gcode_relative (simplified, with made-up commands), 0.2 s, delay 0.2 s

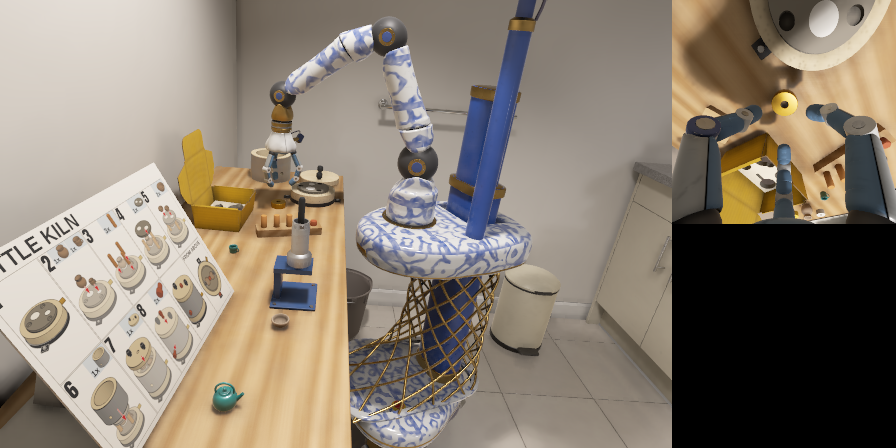R 393 -226 938, 1 -1 -100, -6 100 -1, 58, tips 0 -36 146, 32 18 147, -32 19 147. Base. Camera 759 1017 1368, -38 -83 -40, -92 38 8

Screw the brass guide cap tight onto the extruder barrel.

G91 G1 X0.4 Y1.0 Z-24.2 A0.7 B0.1 C0.0 S57.9
